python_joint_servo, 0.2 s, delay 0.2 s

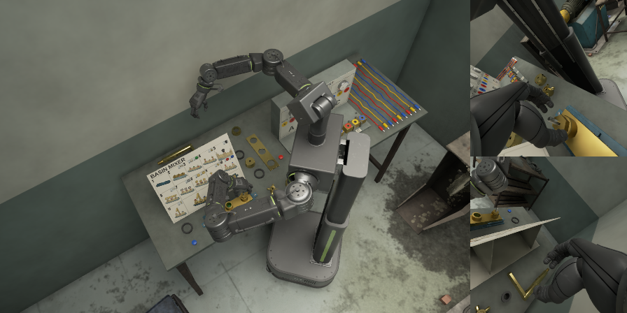R joints 93 46 -87 81 110 -63 -31, 594 -182 335, -1 0 -100, 46 89 0, 38, tips 13 15 104, 20 65 105, 5 66 105, -8 34 55, -18 33 50. L joints 80 35 -112 105 115 -61 -93, 340 76 107, 0 0 -100, 86 51 0, 42, tips 17 -11 105, 20 -65 105, 4 -66 105, -8 -35 50, -18 -34 45. Torso joints 860. Base. Camera 57 791 1692, 20 -49 -85, -96 -26 -8
right.servo_j([1.630, 0.811, -1.523, 1.410, 1.920, -1.105, -0.548])
right.gripper.move(0.038)
right.move_thumb(0.013, 0.015, 0.104)
right.move_index(0.020, 0.065, 0.105)
right.move_middle(0.005, 0.066, 0.105)
right.move_ring(-0.008, 0.034, 0.055)
right.move_little(-0.018, 0.033, 0.050)
left.servo_j([1.396, 0.603, -1.961, 1.825, 2.008, -1.063, -1.628])
left.gripper.move(0.042)
left.move_thumb(0.017, -0.011, 0.105)
left.move_index(0.020, -0.065, 0.105)
left.move_middle(0.004, -0.066, 0.105)
left.move_ring(-0.008, -0.035, 0.050)
left.move_little(-0.018, -0.034, 0.045)
torso.move(0.860)
base.move(0.000, 0.000, 0.000)

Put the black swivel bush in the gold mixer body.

right.servo_j([1.534, 0.762, -1.596, 1.366, 1.775, -0.905, -0.374])
right.gripper.move(0.045)
right.move_thumb(0.013, 0.011, 0.104)
right.move_index(0.020, 0.068, 0.105)
right.move_middle(0.005, 0.069, 0.105)
right.move_ring(-0.008, 0.034, 0.056)
right.move_little(-0.017, 0.032, 0.050)
left.servo_j([1.483, 0.896, -1.957, 1.869, 2.081, -1.114, -1.671])
left.gripper.move(0.063)
left.move_thumb(0.013, -0.002, 0.105)
left.move_index(0.020, -0.076, 0.105)
left.move_middle(0.005, -0.077, 0.105)
left.move_ring(-0.008, -0.034, 0.055)
left.move_little(-0.018, -0.033, 0.049)
torso.move(0.862)
